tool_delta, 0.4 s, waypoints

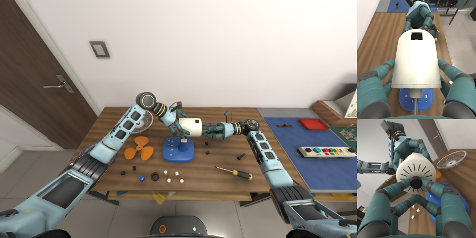R 126 467 355, -100 7 -3, 2 59 81, 16, tips 19 -17 129, 19 16 131, -19 5 126, -19 -4 126. L 29 447 367, 71 70 -1, -2 1 -100, 77, tips 19 46 130, 19 -47 131, -19 -48 131, -19 48 131. Base. Head 0 47. Camera 680, 0 73 68, 100 0 0

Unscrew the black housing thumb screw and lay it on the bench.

R502509499496500447485t500533479i500453459m500467470r500533469 L498500501499499500485t499466495i503548488m503548489r503452490 B500500500
